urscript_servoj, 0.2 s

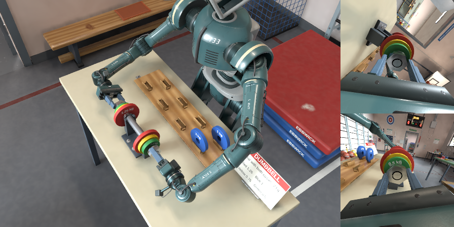R joints 35 28 -34 68 -50 75 -114, 514 -87 109, -1 100 0, 92 1 39, 48. L joints 71 48 -108 56 12 83 -11, 511 226 109, 1 -100 0, 38 0 92, 56. Torso joints 425. Base. Camera 853 856 1199, -35 -54 -76, -84 54 0
servoj([0.6186, 0.4901, -0.5917, 1.1810, -0.8640, 1.3034, -1.9979]) # right
rq_move(144) # right
servoj([1.2437, 0.8446, -1.8836, 0.9828, 0.2119, 1.4489, -0.1941]) # left
rq_move(126) # left
set_torso([0.425])
set_base([0.000, 0.000, 0.0000])

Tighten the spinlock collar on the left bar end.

servoj([0.6551, 0.5332, -0.6876, 1.1852, -0.7809, 1.2624, -1.5024]) # right
rq_move(167) # right
servoj([1.2046, 0.8541, -1.7985, 0.9869, 0.1450, 1.4426, -0.6896]) # left
rq_move(167) # left
set_base([0.000, 0.000, 0.0002])
